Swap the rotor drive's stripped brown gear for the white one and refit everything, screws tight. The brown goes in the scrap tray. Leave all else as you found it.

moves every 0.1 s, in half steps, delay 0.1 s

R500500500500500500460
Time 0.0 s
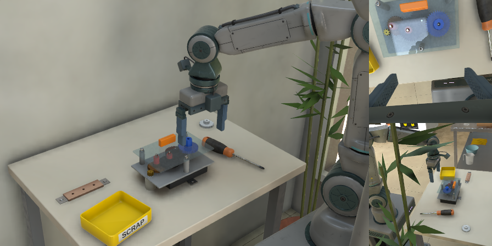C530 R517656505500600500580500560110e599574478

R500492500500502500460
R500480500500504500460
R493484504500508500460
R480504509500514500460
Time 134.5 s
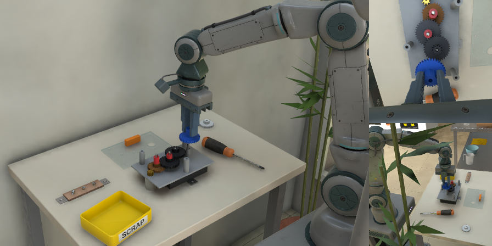C530 R511663524500600500436500577020e588576487

R565496463
R578520458
R574544459
R562562466
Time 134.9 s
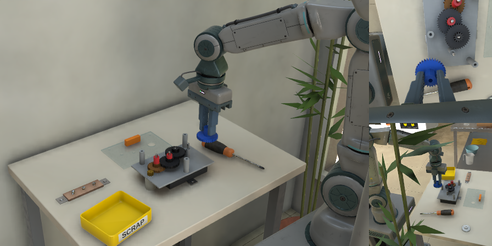C530 R524661517500600500436500577020e600574479

R538580478
R520592491
R508592498
R502580500
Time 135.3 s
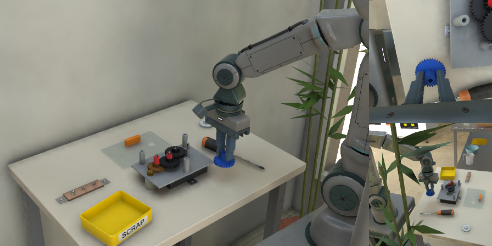C530 R533677512500600500436500577020e602574477

R500556500
R500532500
R500512500
R500504500500500500511
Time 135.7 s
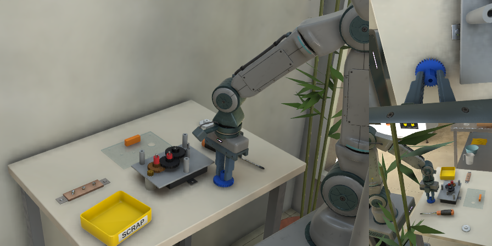C530 R534690511500600500436500577020e596575482

hold
hold
hold
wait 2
R500484500
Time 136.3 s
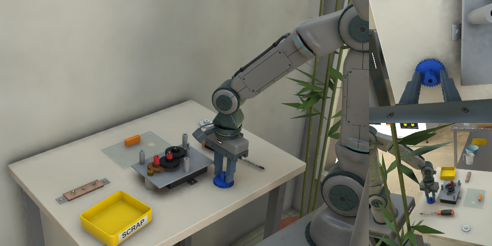C530 R534691511500600500436500577031e595575482

R500466500500500500496
R500440500
R498422500
R494418501
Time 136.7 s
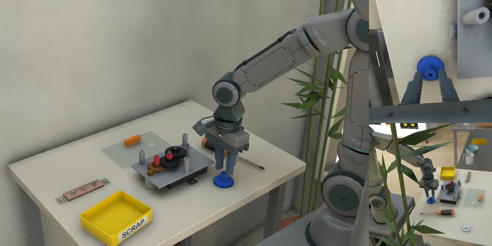C530 R533684511500600500436500577027e599574479

R485428506
R460444514
R437460520
R416478525
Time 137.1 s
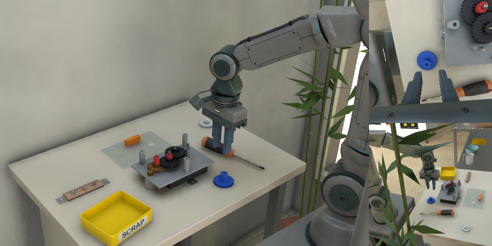C530 R530668513500600500436500577027e603574477

R406492530
R408502529
R418510527
R441522519
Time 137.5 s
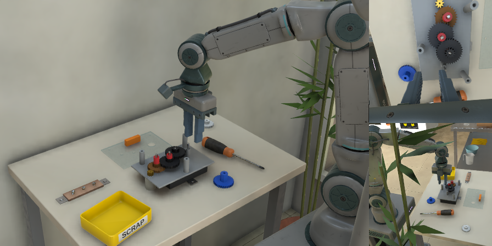C530 R511666519500600500436500577027e588576486

R464534513
R485536506
R496534501
R500530500
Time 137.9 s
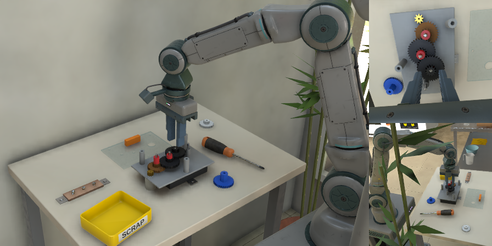C530 R502672522500600500436500577027e578579492

R502524500
R500514500
hold
hold
